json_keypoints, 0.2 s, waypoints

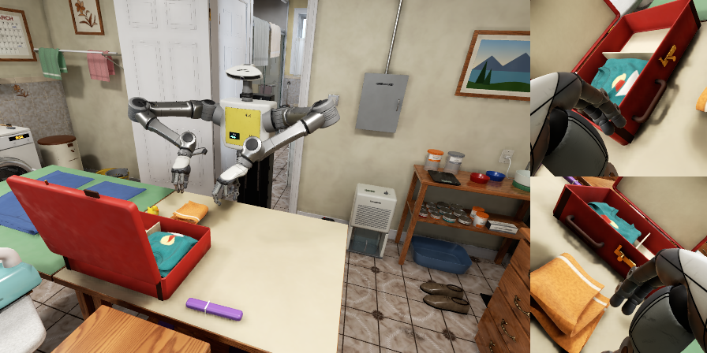R 582 -103 917, 16 3 -99, 97 21 16, 50, tips 13 18 134, 25 84 136, 7 84 135, -11 44 71. L 690 174 970, 7 -2 -100, -86 51 -7, 59, tips 12 -13 134, 25 -89 135, 7 -89 135, -11 -43 71. Base. Camera 1567 610 1497, -87 -28 -40, -32 95 4
{"right": {"points": [563.7, -106.6, 1035.8, 548.8, -109.8, 911.7, 616.2, -95.4, 922.9], "thumb": [13.2, 17.7, 134.3], "index": [25.5, 83.7, 135.7], "middle": [6.8, 83.8, 135.3], "ring": [-11.1, 43.7, 71.5]}, "left": {"points": [681.4, 177.1, 1089.9, 656.4, 194.6, 967.4, 724.1, 154.4, 973.2], "thumb": [12.5, -13.5, 134.0], "index": [25.2, -88.6, 135.3], "middle": [7.0, -88.7, 135.1], "ring": [-10.6, -43.4, 71.1]}, "base": [0.0, 0.0, 0.000]}

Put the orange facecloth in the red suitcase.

{"right": {"points": [566.7, -62.6, 1015.2, 554.6, -64.3, 890.8, 622.5, -52.3, 903.8], "thumb": [13.4, 17.1, 134.3], "index": [25.5, 83.5, 135.6], "middle": [6.8, 83.7, 135.3], "ring": [-11.2, 43.8, 71.5]}, "left": {"points": [693.1, 234.5, 1089.9, 665.2, 244.2, 967.0, 740.0, 218.8, 973.6], "thumb": [12.9, -13.2, 134.1], "index": [25.2, -88.8, 135.3], "middle": [6.9, -88.8, 135.1], "ring": [-10.7, -44.1, 71.1]}, "base": [-0.6, 0.3, 0.000]}
